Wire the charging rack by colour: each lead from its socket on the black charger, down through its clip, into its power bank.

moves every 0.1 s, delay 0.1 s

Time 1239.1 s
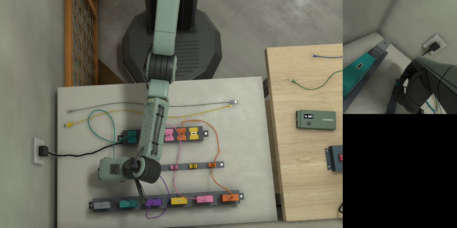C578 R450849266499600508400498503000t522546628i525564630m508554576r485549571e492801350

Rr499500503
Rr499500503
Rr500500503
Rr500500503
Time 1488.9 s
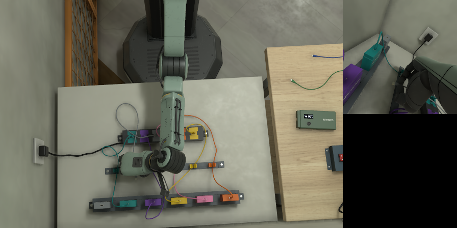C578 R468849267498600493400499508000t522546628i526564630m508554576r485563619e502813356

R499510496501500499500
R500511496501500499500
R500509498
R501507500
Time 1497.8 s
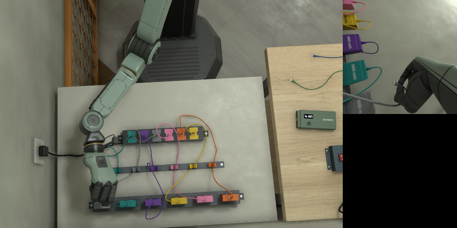C578 R443813239479539410572444459000t522546628i525564630m508554576r486552568e474823375

R495506495504484528500
R496509494504483527500
R496511494502483525500
R497510495501485521500
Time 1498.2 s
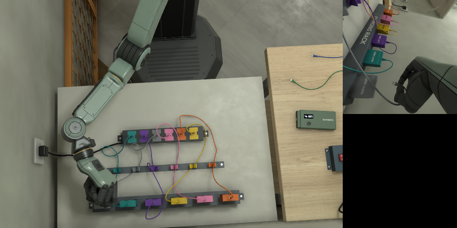C578 R442817237486535408594476476000t522546628i525564630m508554576r486552568e465813367

R498507497501489515500
R499503499501495507500
R500500500501499502500
hold
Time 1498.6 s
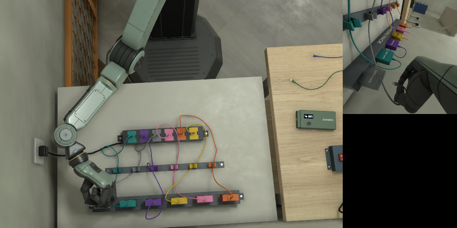C578 R441819236490534407598490486000t522546628i525564630m508554576r486552568e462809363

hold
hold
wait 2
R500499500e499504499
Re499508498
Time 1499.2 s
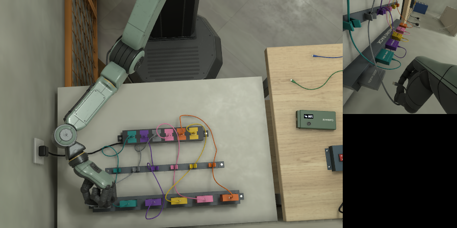C578 R441819236490535407598490486000t522546628i525564630m508554576r486552568e462809363

Re499511498
Re498512497
Re498514497
Re498515497
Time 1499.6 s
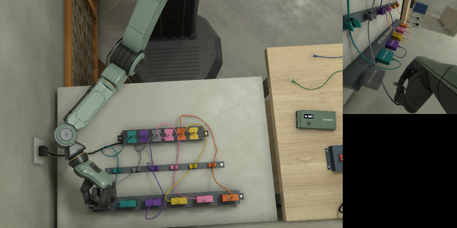C578 R441819236490535407598490486000t522546628i525564630m508554576r486552568e462815362

Re498515496
Re497514496
Re497514496
Re497514496
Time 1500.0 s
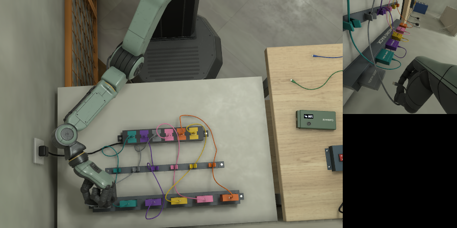C578 R441819236490535407598490486000t522546628i525564630m508554576r486552568e461821361

Re497513496
Re498511496
Re498509497
R500500500e498506498
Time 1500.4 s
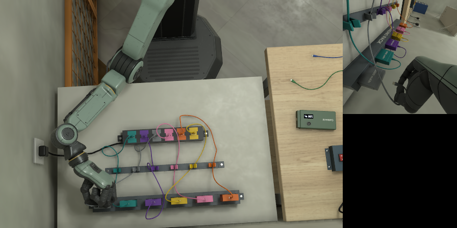C578 R441819236490535407598490486000t522546628i525564630m508554576r486552568e460827359

Re499504498
hold
hold
hold
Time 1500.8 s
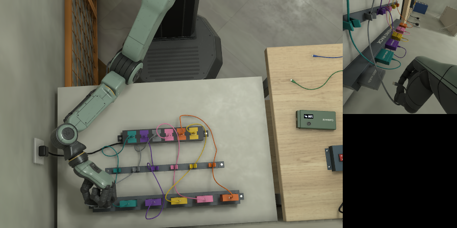C578 R441818236490535407598490486000t522546628i525564630m508554576r486552568e460828359

hold
R501505496501499499500
R501509491503498499500
R501512489504497499500
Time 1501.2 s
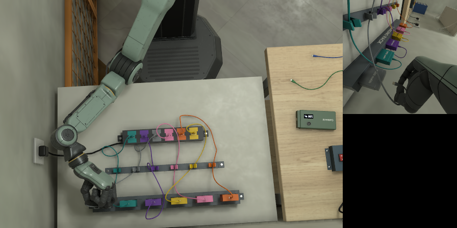C578 R441821233492537408599489487000t522546628i525564630m508554576r486552568e459826357

R501513489504497499500
R501511492
R500508496
R500506499
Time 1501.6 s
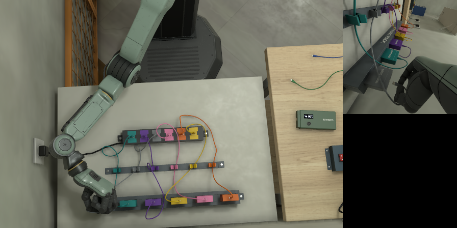C578 R442826230495540408599489489000t522546628i525564630m508554576r486552568e458821355

R500504499
R500504500
R500503500
R500503500
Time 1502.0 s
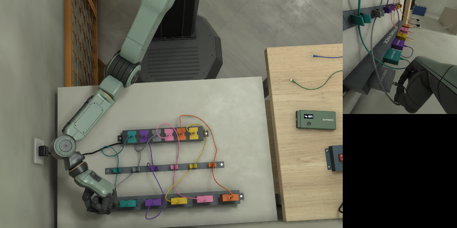C578 R442827230495540408599489489000t522546628i525564630m508554576r486552568e458822355

hold
hold
hold
R500500502
R500500503
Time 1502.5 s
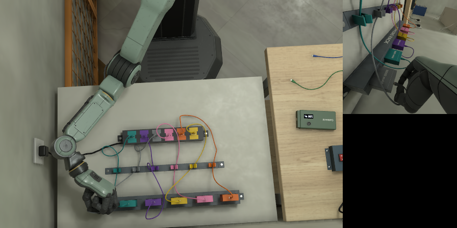C578 R442828230494540408599489489000t522546628i525564630m508554576r486552568e459822355

R500500504
R500500504
R500500503
R500500502
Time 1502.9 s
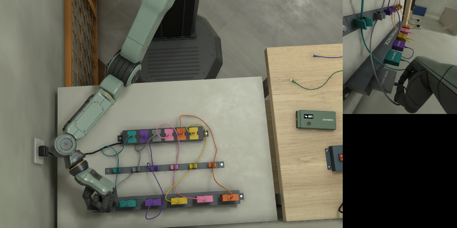C578 R442828232494540408599489489000t522546628i525564630m508554576r486552568e459824356

R500500502
hold
R500500501
hold
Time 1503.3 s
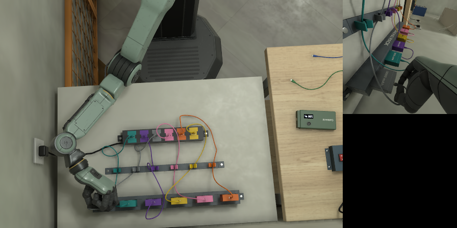C578 R442828232494540408599489489000t522546628i525564630m508554576r486552568e459824356

hold
R500500501
hold
R500500501
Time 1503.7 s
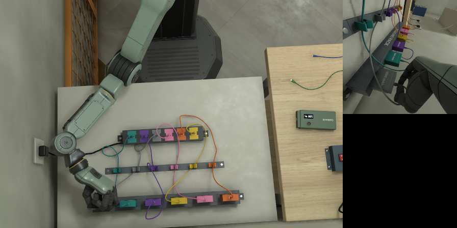C578 R442828233494540408599489489000t522546628i525564630m508554576r486552568e459824357

R500500501
R500500501
hold
hold
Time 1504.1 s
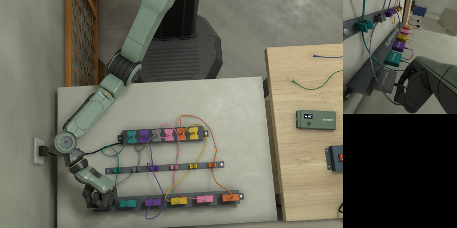C578 R442828233494540408599489489000t522546628i525564630m508554576r486552568e459824357

hold
hold
R500499501
hold
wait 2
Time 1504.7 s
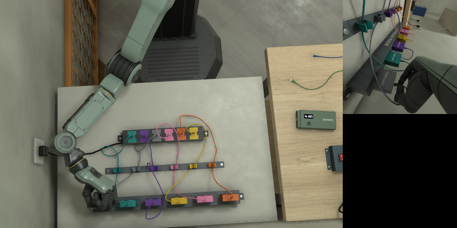C578 R441828233494540408599489489000t522546628i525564630m508554576r486552568e459824357

hold
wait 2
R500500499
R500499498
R501498498
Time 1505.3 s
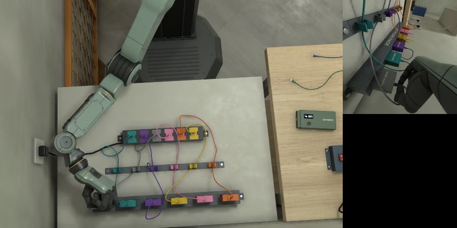C578 R441828233495540408599489489000t522546628i525564630m508554576r486552568e459824356

R501497499
R500496499
R500495500
R500495502
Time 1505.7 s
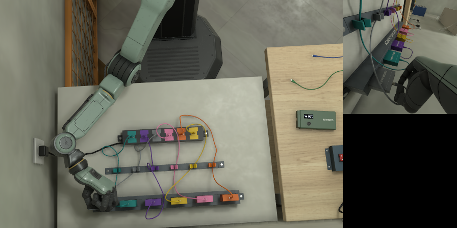C578 R442826232494540409599489489000t522546628i525564630m508554576r486552568e459823356

R500496504
R500497505
R500499504
R499500503
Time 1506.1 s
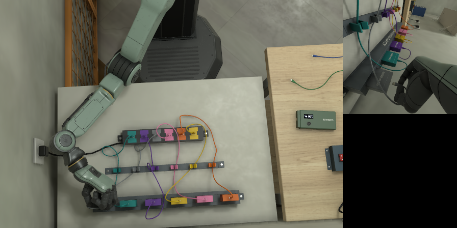C578 R442825234494540408599489489000t522546628i525564630m508554576r486552568e459825357

hold
R500500501
hold
hold
R500500500500498500500
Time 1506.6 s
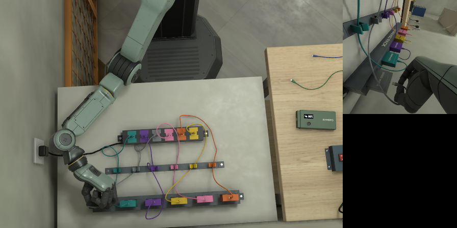C578 R441825235494540408599489489000t522546628i525564630m508554576r486552568e459825357

R500501500500495501500
R500501500500492502500
R500501500501491502500
R500502500501492502500
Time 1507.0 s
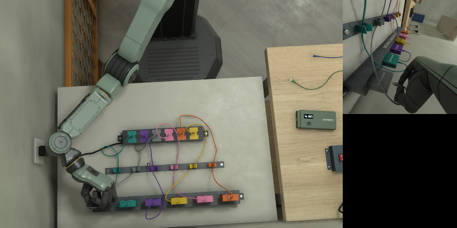C578 R442826235503540409600491499000t522546628i525564630m508554576r486552568e456819355

R500501500500494502500
R500501500500497501500
hold
hold
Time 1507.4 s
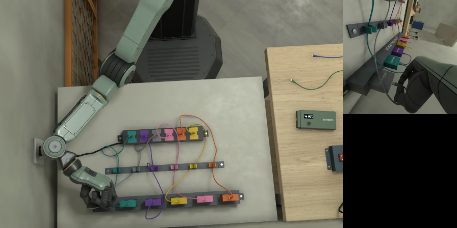C578 R442826235508540409600492505000t522546628i525564630m508554576r486552568e454816353

R501500500
hold
hold
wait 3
R499500500500498500500
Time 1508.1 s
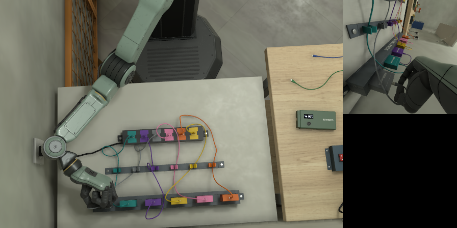C578 R442826235508540409600492505000t522546628i525564630m508554576r486552568e454816353

R499501500499498500500
R499500500499499500500
hold
hold
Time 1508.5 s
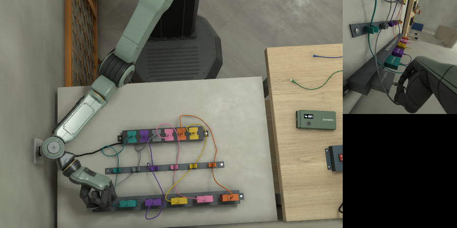C578 R442826235509540409599493507000t522546628i525564630m508554576r486552568e453814353

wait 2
R501500500
hold
R501501500
hold
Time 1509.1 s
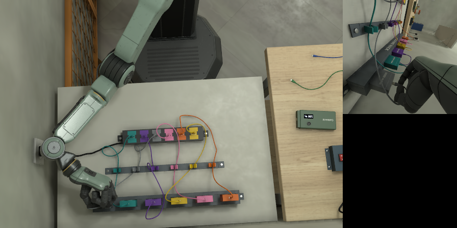C578 R442827235510540409599492507000t522546628i525564630m508554576r486552568e454815353

hold
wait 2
R500499501
hold
R500500500
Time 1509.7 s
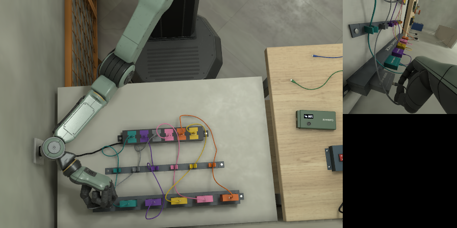C578 R442827235510540409599492507000t522546628i525564630m508554576r486552568e454815353

hold
hold
hold
hold
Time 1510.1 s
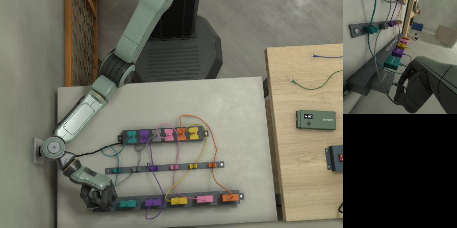C578 R442827235510540409599492507000t522546628i525564630m508554576r486552568e454815353

R501500500
hold
R500501500
hold
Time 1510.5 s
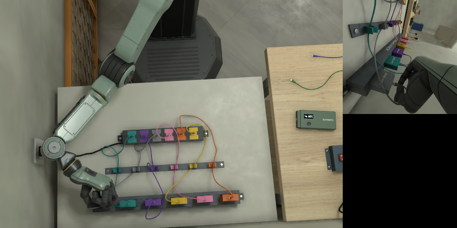C578 R442827235510540409599493507000t522546628i525564630m508554576r486552568e454815353

hold
hold
hold
hold
R500501500
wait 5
R500501500500500499500
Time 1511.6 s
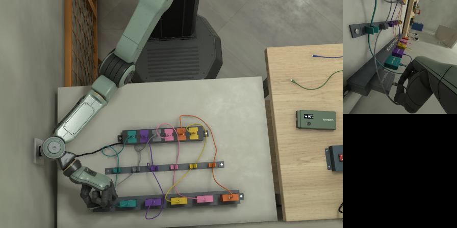C578 R442827235510540409599492507000t522546628i525564630m508554576r486552568e454815353

R500501500500500498500
hold
hold
R500502499
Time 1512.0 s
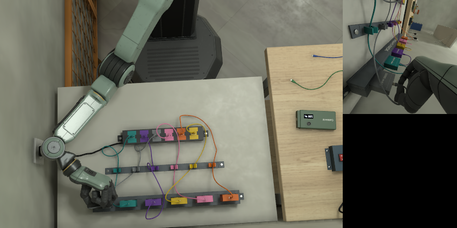C578 R442827235510540409599491507000t522546628i525564630m508554576r486552568e454815353

hold
hold
R500501500
hold
